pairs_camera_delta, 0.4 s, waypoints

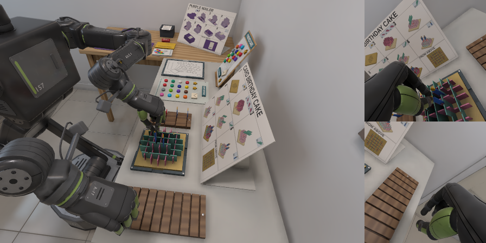R -131 202 398, -4 71 70, 99 11 -5, 2, tips 15 34 125, 16 59 125, 6 44 74, -10 41 66, -21 39 59. L -90 23 586, 3 71 71, -100 2 2, 0, tips 15 -39 124, 16 -52 126, 6 -44 68, -10 -41 60, -22 -40 55. Base. Camera 591, 5 -71 -70

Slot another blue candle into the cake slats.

R: position x=+0 y=+0 z=+0 grip=+1 thumb thumb_x=+0 thumb_y=+0 thumb_z=+0 index index_x=+0 index_y=+0 index_z=+1 middle middle_x=+0 middle_y=+0 middle_z=+0 ring ring_x=+0 ring_y=+0 ring_z=-1 little little_x=+0 little_y=+0 little_z=-1 | L: position x=+0 y=+2 z=+2 rotation rx=-0.2 ry=-0.3 rz=-0.3 thumb thumb_x=+0 thumb_y=-6 thumb_z=-2 index index_x=+1 index_y=+6 index_z=-2 middle middle_x=+0 middle_y=+0 middle_z=+0 ring ring_x=+0 ring_y=+0 ring_z=+0 little little_x=+0 little_y=+0 little_z=+0 | base forward=+0 left=+0 turn_left=+0.0
